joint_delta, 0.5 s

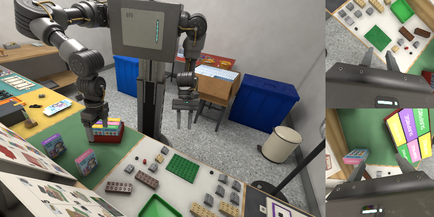R joints 92 6 -116 90 -64 -3 87, 526 -65 131, 8 0 -100, -100 5 -8, 86. L joints -6 2 5 140 -20 -99 -151, 423 287 159, 57 13 -81, 23 -97 0, 36. Torso joints 812. Base. Camera 935 256 592, -81 -11 -57, -20 98 8

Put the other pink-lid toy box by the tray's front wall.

R474408472133478685378500 L499500500500500500500500 B500500500
